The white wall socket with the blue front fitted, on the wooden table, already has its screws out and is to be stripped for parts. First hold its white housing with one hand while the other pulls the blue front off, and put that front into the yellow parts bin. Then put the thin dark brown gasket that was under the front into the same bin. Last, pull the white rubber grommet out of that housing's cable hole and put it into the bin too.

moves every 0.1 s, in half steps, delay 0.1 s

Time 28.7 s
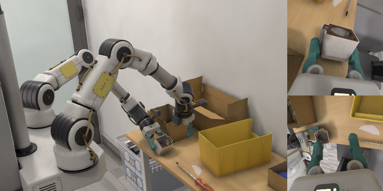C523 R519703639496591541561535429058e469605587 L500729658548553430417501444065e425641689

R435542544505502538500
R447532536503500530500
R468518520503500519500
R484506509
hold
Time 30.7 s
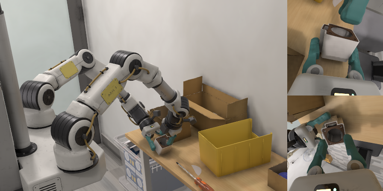C523 R503717652471585544547553429023e475617594 L500729658548553430417501444065e425641689

R491524512
R489526513
R491526512
R493518508
hold
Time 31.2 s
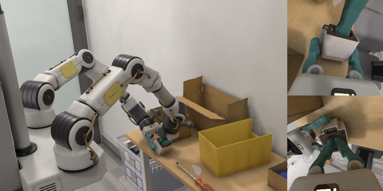C523 R501724655471585545547553429000e476621597 L500729658548553430417501444065e425641689

R499498498
hold
hold
R499498498500500500519
hold
hold
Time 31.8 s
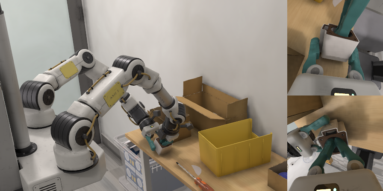C523 R501724655472585545547553429000e476622597 L500729658548553430417501444065e425641689

hold
hold
hold
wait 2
R503490494
R507476487
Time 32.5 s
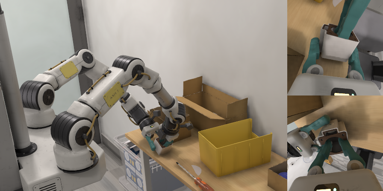C523 R500724655471585545547553429016e476622597 L500729658548553430417501444065e425641689

R512464480499500498500
R512460475499498498500
R517458473497496495500
R525456466496492489500
R533452459493486483500
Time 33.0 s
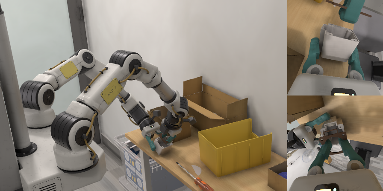C523 R504716651473586544549551429016e474616594 L500729658548553430417501444065e425641689

R544448451489482476500
R550444445487480473500
R553442442486478471500
R555446443486478471500
R557450446486478471500
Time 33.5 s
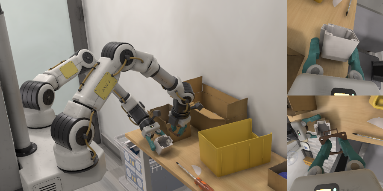C523 R515703638486593533568533435016e469607590 L500729658548553430417501444065e425641689

R565458448485478469500
R574470455485478469500
R586484462485478469500
R595498469486478471500
R602504469486478471500
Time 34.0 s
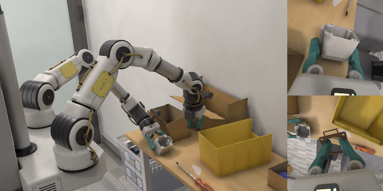C523 R533696628505598521584507447016e468605588 L500729658548553430417501444065e425641689

R601506472486478471500
R593506474489480472500
R578504480491484475500
R554504486493490483500
R526500493497496490500
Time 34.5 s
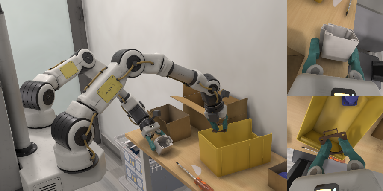C523 R555697622523596514591484462016e476613589 L500729658548553430417501444065e425641689

R505500497
hold
hold
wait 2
R501526502
R505558504499500503500
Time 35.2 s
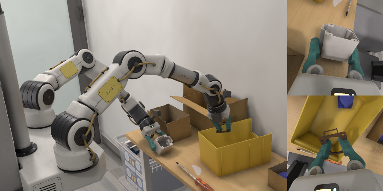C523 R557698622525596513591481462016e477615590 L500729658548553430417501444065e425641689

R510588506
R510596506497498504500
R510596506
R507590505499500503500
R506574503
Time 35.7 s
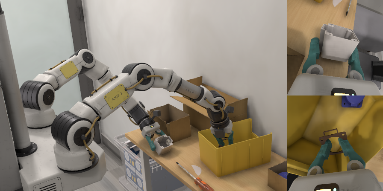C523 R560717623523597512592483464016e483628592 L500729658548553430417501444065e424641689

R505558504501500502500
R505546504
R504540503498500501500
R502526499
R502510499500500500500
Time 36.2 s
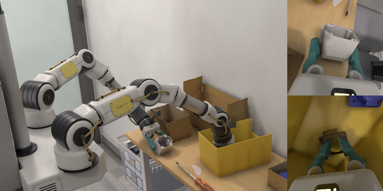C523 R561732625521597511592485463016e487642593 L500729658548553430417501444065e424641689

R499498498
hold
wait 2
R499498498500500500492
R499498498500500500492
R499498498500500500492
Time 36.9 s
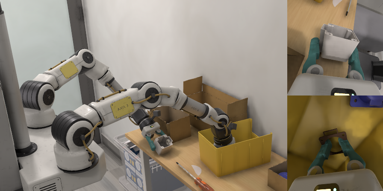C523 R562733625521597511592485463016e487643593 L500729658548553430417501444065e424641689

hold
R497498499500500500494
R497500499500500500494
hold
R499498498
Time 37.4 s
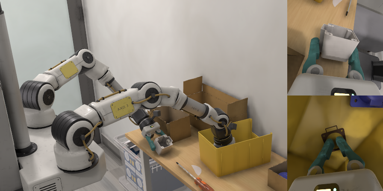C523 R561733625521597511592485463000e487643593 L500729658548553430417501444065e424641689

hold
hold
R496486497
R493464495501500497500
R490440494
R489426492501500497500
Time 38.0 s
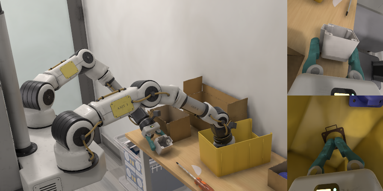C523 R561730624521597511592484463000e487640593 L500729658548553430417501444065e424641689

R486412492502500499500
R484396491501500497500
R476388493502502499500
R461392496505506504500
R440416503508510511500
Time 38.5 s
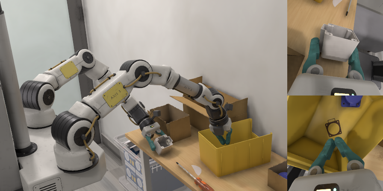C523 R558709623524596513591482463000e480622592 L500729658548553430417501444065e425641689

R414450510511516521500
R398480517514520529500
R393496522513522532500
R401508527514522534500
R413516532514524534500
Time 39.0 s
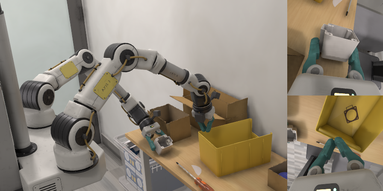C523 R538698625510598519587501450000e470607588 L500729658548553430417501444065e425641689

R427526538514524534500
R439534542514522534500
R448540547513522532500
R456542549513522532500
R459542550515522531500
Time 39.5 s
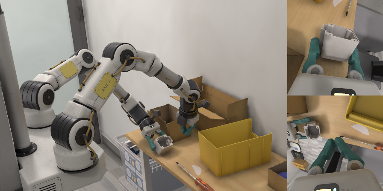C523 R521704635489595530572528437000e471608590 L500729658548553430417501444065e425641689

R459544550515522531500
R463538545514520529500
R470532537511518524500
R479520525509512516500
hold
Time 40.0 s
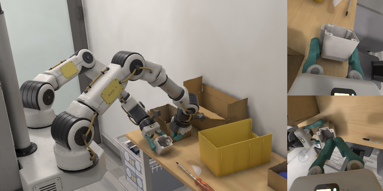C523 R512714646473586542551550430000e476617593 L500729658548553430417501444065e425641689

R496502502
hold
hold
R496508502499500503533
R493518508496498505500
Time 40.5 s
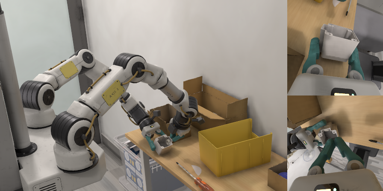C523 R511716648471585545547553430000e477618593 L500729658548553430417501444065e425641689

R491524512494496506500
R492524514494494506500
R491524512496496505500
R492524511496496505500
R491522509
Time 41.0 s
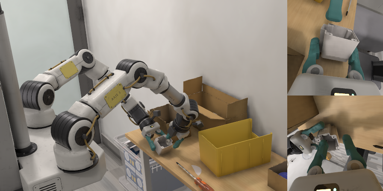C523 R509722651466585540547552429033e478625596 L500729658548553430417501444065e425641689

R491520509
R493518508
R493516508
R493512504
R490510503
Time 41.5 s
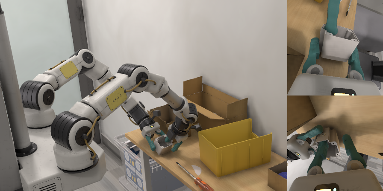C523 R508726654465585539547552429033e479629598 L499729659548553430417501444065e425641689

R487510498
R482510496498500501500
R477510492
R478506489
R490490485
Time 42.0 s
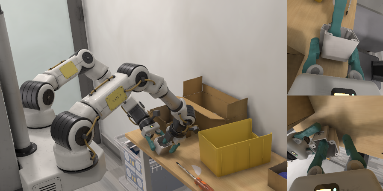C523 R505728653464585539547552429033e478629598 L499729659548553430417501444065e424641689

R499476482
R510466481503502496500
R515464485504504495500
R512474489
hold
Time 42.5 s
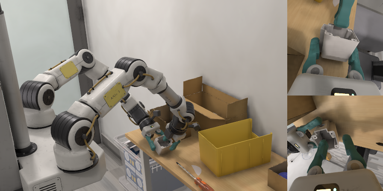C523 R506722649467585541547552429033e477623596 L499729659548553430417501444065e425641689

hold
hold
R507482485499500498500
R516466471498500496500
R515470474498500496500 Le490516510
R506486485 Le473530522
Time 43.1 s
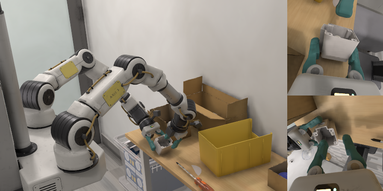C523 R508718647468586540547551428033e477620594 L500729659548553430417501444065e425641689

L499500498e464540526
Le463544525
Le460544522
Re500502500 Le462546518
R513486477499500494500 L503494496507496501500e473522513
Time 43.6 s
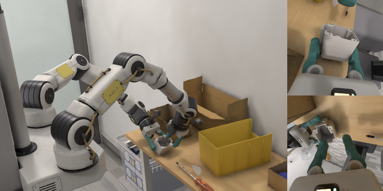C523 R509717645468586540548551428033e477618593 L499729658548553430417501444065e416649695

R530468447495498487500 L507486492516492500500
R545458419491498480500 L515478481528494501500
R549454410490498478500 L520476471538498502500
R551454410488500477500 L526482463541504505500
R556454415488500477500 L527486462542506507500
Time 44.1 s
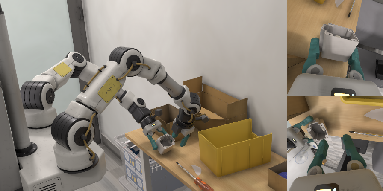C523 R516710633478591536554542427033e474611588 L502726656549564441419509442065e416644694

R561454419488498477500 L528488464542506507500
R564454424488498474500 L528490464541506505500
R560458438490498478500 L527492467542508502500
R549464453492500481500 L526494465542510498500
R532478471493500488500 L526496468543510495500
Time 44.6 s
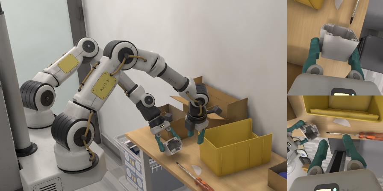C523 R531699615496596527561524424033e471604582 L509724647544582463415524453065e433625677

L524498469542510493500
R502496499 L523498471542510493500
L522498470542510493500
L523498471542510493500
R497498499 L521498475540512494500
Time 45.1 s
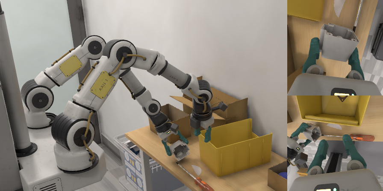C523 R535697611501597524562518424033e471603582 L516724640546588489413541472065e444616650

L516498480540514494500
L514498483539516497500
L509500488540518499500
L507500492540518503500
L504498495541518505500
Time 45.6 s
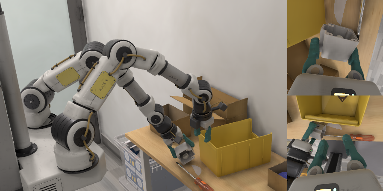C523 R535697611501597525562519424033e471603582 L520724635549586511413550498065e446617622

L501498497541516507500
L497498499539514508500
L498498501540512510500
L496498502541510512500
L498500501542506514500
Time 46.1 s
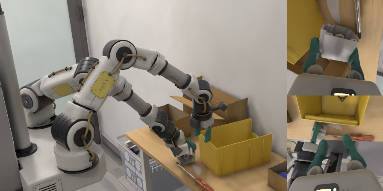C523 R535697611501597525562519424033e471603582 L522723633547582532412541524065e443625602

L497500499542502514500e489558451
L497502499542500514500
L497502499542498514500
L497502499542498514500
L497500499536498512500
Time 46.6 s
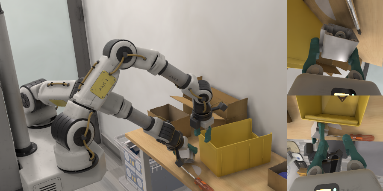C523 R535697611501597525562519424033e471603582 L522723633539572557409519537065e440638590

L497498499528498510500
L497498499517498507500
hold
L496498502503500501500
hold
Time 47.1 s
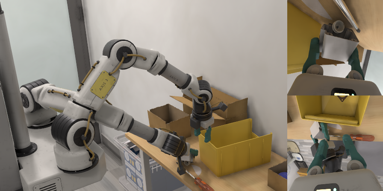C523 R535697611501597525562519424033e471603582 L522723632533561572408505538065e440648588

L498498501
hold
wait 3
R496498502
R495498503
hold
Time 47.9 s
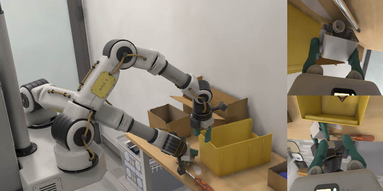C523 R535697611501597525562519424033e471603582 L522723633533561572408504538065e440648588

hold
hold
Le507494508
Le510484515
Le517478523
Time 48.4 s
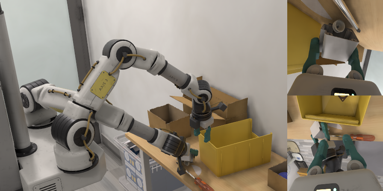C523 R535697611501597525562519424033e470603582 L522723632533561572408504538065e440647588

Le518478524
L500496504498504496500
L501492511496510493500e499480503
L503488519495516487500e493478495
L503486521494518485500e489476492
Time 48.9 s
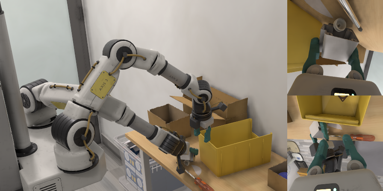C523 R535697611501597525562519424033e470603582 L522723634537561570409507542065e442642592

L504482523491518484500e490476494
L504478525487514484500e494472501
L503476526479506486500e500464513
L496480527472494490500
L490486528468484495500
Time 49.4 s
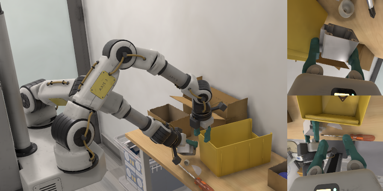C523 R535697611501597525562519424033e470603582 L524718639552563558416524549065e440635591

L486492524467474502500
L483498519470470507500
L481500515471470509500
L478502514472470511500
L480502513472468511500
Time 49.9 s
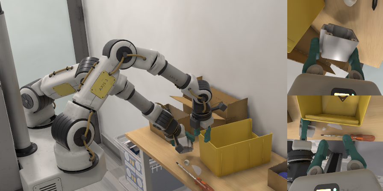C523 R535697611501597525562519424033e470603582 L520718644538578550408531522065e444624604

L481502515472468511500
L481504515471468509500
L480508513471470509500
L482510512471470509500
L482512512471472509500
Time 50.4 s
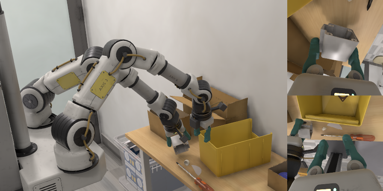C523 R535697611501597525562519424033e470603582 L516719648519591538403524491065e447620619

L481514511470472507500
L482516510468472508500
L482518510467472507500
L483518511467472507500
L483518511469474506500
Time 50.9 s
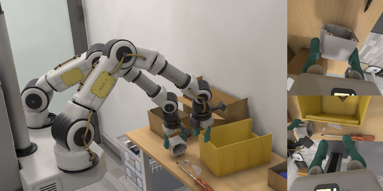C523 R535697611501597525562519424033e470603582 L512724650507598516408512463065e449621632

L486520508476478506500
L489524506482484505500
L492520502490492503500
L495510503496496500500
hold
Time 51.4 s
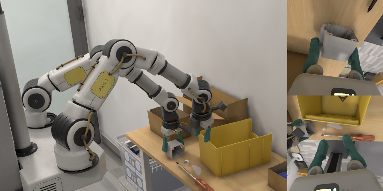C523 R535697611501597525562519424033e470603582 L510729652502600501414502449065e450625642

hold
R495504503501498497500 L497500499500500500510
R489510508502496495500
R484516513501494490500
R481520515502494487500
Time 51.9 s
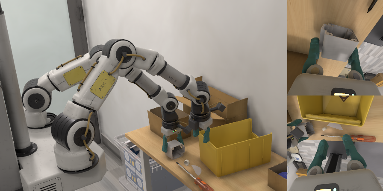C523 R534698612503597525563518425033e470603582 L510729651502600501414502449068e450625642

R477526517504494486500
R474530519503492485500 L498494501
R474532519503492485500 L497476499
R475532521503492485500 L494454501
R475530521505492484500 L480436504501500497500
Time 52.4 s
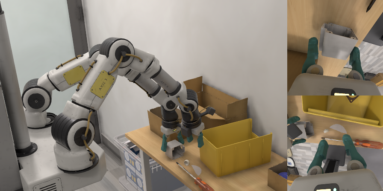C523 R529706616513595528570512429033e469602582 L510726651502600501414502449072e450624642

R476532522505490484500 L463430511503500496500
R477532521505492484500 L445430521505500493500
R478536523505492484500 L432432530505500493500
R478536523505492484500 L422440540505500493500
R478536523503492485500 L418446547503500494500
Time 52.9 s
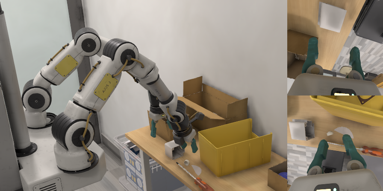C523 R524714622523592533576504435033e471603581 L499710656507600503414508449072e440607641

R482530521503492485500 L418454549504500495500
R483526519502494487500 L419456551503500496500
R487520514503494489500 L430464543503500496500
R490514510 L446472534
R494508506503498496500 L469486519
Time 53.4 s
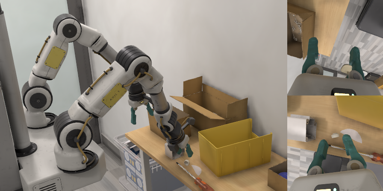C523 R520721627531588536579497439033e481608573 L481700667513599506415514450072e423594643

L486494508
hold
hold
hold
hold
R505520504502502499500
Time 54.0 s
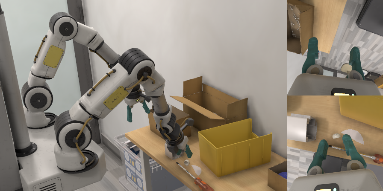C523 R520722627531588537579497439033e483610571 L478699668512599506415514450072e420592644

R508540507504506498500e531542499
R509548509e534550500
R507540508503504501500e525542500
R506532506e521536500
R505528504502502499500e517532502
